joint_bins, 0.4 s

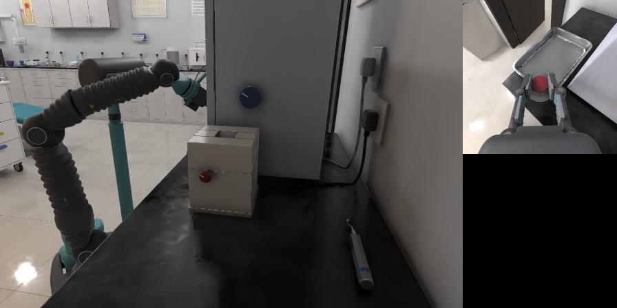R joints -66 -15 87 22 58 -23, 178 450 1031, 1 81 -58, 100 -4 -5, 29. Torso joints 135. Camera 1008 -81 1242, -77 53 -35, 57 82 1

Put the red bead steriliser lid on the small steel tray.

108 154 109 96 112 163 1 128
